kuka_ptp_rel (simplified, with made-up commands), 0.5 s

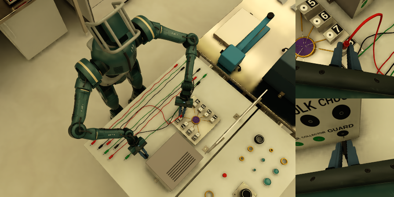R joints 73 54 -108 102 14 -45 -89, 560 -263 56, 74 1 -67, 0 -100 -1, 12. L joints 61 43 -80 97 69 -41 -1, 535 87 90, 39 -54 -75, -81 -58 0, 12. Torso joints 491. Base. Camera 786 -447 1783, -27 25 -93, 69 72 -1

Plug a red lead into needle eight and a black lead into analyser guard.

R: PTP_REL {A1 2.03, A2 -2.58, A3 -1.53, A4 -4.36, A5 2.46, A6 2.32, A7 -0.57}
R: GRIP(0.0)
L: PTP_REL {A1 -1.89, A2 -0.91, A3 -0.53, A4 -2.32, A5 -0.48, A6 2.10, A7 -1.48}
L: GRIP(0.0)
